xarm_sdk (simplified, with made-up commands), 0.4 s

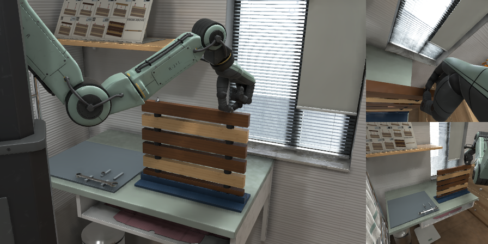R 156 -641 1040, 0 0 -100, 33 -94 0, 0, tips 21 42 129, 24 68 131, 8 53 76, -13 52 67. Base. Camera -745 -151 1342, 89 -33 -31, -34 -94 1
arm.set_servo_cartesian([156.0, -640.6, 1039.6, 179.9, 0.0, 19.1])
arm.set_gripper_position(0)
arm.move_thumb(21.1, 41.6, 128.7)
arm.move_index(24.3, 67.9, 131.4)
arm.move_middle(8.1, 53.4, 75.9)
arm.move_ring(-13.3, 52.2, 66.9)
base.move(0.0, 0.0, 0.0)

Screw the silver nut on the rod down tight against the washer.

arm.set_servo_cartesian([155.0, -639.4, 1038.5, 179.9, -0.1, 5.7])
arm.move_thumb(24.9, 59.6, 119.2)
arm.move_index(28.5, 49.9, 119.8)
arm.move_middle(8.1, 53.5, 75.8)
arm.move_ring(-13.3, 52.3, 66.9)
